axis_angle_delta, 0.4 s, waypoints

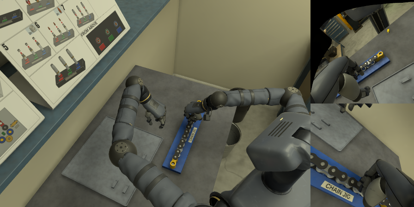R 540 -107 71, 0 0 -100, 83 56 0, 0, tips 21 44 80, 18 47 124, 6 43 75, -10 40 66, -22 38 60. L 549 91 162, 0 0 -100, 82 57 0, 19, tips 15 -23 124, 15 -71 126, 6 -44 74, -10 -41 66, -21 -39 59. Base. Camera -44 450 1056, 58 -35 -74, -51 -86 1

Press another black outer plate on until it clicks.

right position: 0.0 0.0 -2.2; rotation: 0.59 -0.58 0.56 0.6; thumb: 0.0 0.0 0.0; index: -0.1 0.2 0.1; middle: 0.0 0.0 0.0; ring: 0.0 0.0 0.0; little: 0.0 0.0 0.0
left position: 0.0 -0.1 0.0; rotation: 0.15 -0.99 0.03 0.4; gripper: 1.9; thumb: 0.0 0.0 0.0; index: 0.0 0.1 -0.1; middle: 0.1 0.0 0.0; ring: 0.0 0.0 0.0; little: 0.0 0.0 0.0
base: 0.0 0.0 0.0
